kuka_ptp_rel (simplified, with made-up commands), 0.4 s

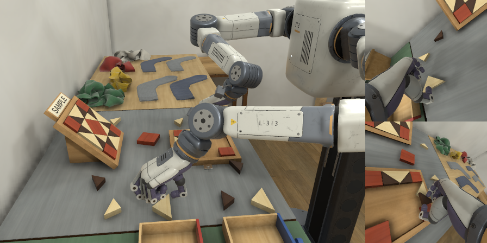R joints 87 -2 -105 104 -114 109 -29, 420 44 39, 0 0 -100, 71 -70 0, 14, tips 18 27 107, 17 66 108, 6 45 63, -10 42 56, -22 42 51. L joints 70 68 -83 100 55 -51 45, 588 368 31, 0 0 -100, -100 -2 0, 29, tips 16 -17 107, 16 -77 108, 6 -44 74, -10 -40 66, -21 -39 59. Torso joints 653. Camera 587 899 475, -8 -90 -43, -100 9 0

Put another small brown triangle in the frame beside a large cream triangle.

R: PTP_REL {A1 -0.04, A2 0.49, A3 -0.28, A4 1.22, A5 -1.48, A6 -0.87, A7 1.03}
R: GRIP(0.0)
L: PTP_REL {A1 -0.30, A2 -0.09, A3 -0.07, A4 -0.09, A5 -0.33, A6 0.28, A7 0.22}
L: GRIP(29.2)
